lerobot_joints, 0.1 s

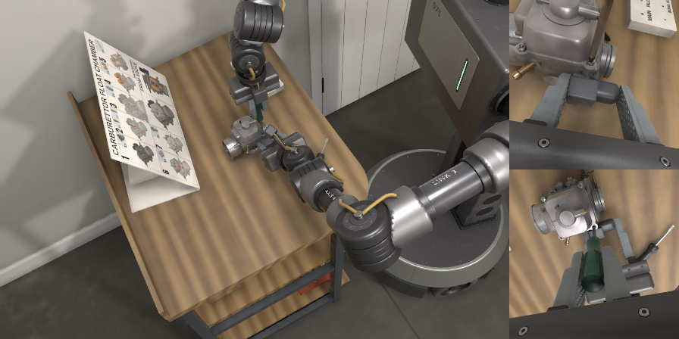R joints 116 11 -113 94 -71 24 73, 537 -101 972, 0 0 -100, -99 -15 0, 18. L joints 85 17 -119 99 -5 -10 -94, 523 -86 834, 20 -79 -58, -97 -24 0, 50. Torso joints 672. Base. Camera 623 654 1989, -3 -50 -86, -96 26 -12
{"right_j1.pos": 115.5, "right_j2.pos": 10.9, "right_j3.pos": -113.1, "right_j4.pos": 93.6, "right_j5.pos": -70.6, "right_j6.pos": 23.7, "right_j7.pos": 72.8, "right_grip.pos": 16, "left_j1.pos": 85.3, "left_j2.pos": 16.6, "left_j3.pos": -118.5, "left_j4.pos": 99.5, "left_j5.pos": -5.5, "left_j6.pos": -9.7, "left_j7.pos": -94.3, "left_grip.pos": 46, "t1.pos": 672.3, "forward.pos": 0.0, "left.pos": 0.0, "turn_left.pos": 0.0}

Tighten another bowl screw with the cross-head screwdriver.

{"right_j1.pos": 115.4, "right_j2.pos": 10.8, "right_j3.pos": -113.1, "right_j4.pos": 93.5, "right_j5.pos": -70.7, "right_j6.pos": 23.7, "right_j7.pos": 105.2, "right_grip.pos": 7, "left_j1.pos": 85.5, "left_j2.pos": 16.6, "left_j3.pos": -118.5, "left_j4.pos": 99.6, "left_j5.pos": -5.6, "left_j6.pos": -9.9, "left_j7.pos": -94.3, "left_grip.pos": 37, "t1.pos": 670.8, "forward.pos": 0.0, "left.pos": 0.0, "turn_left.pos": 0.0}
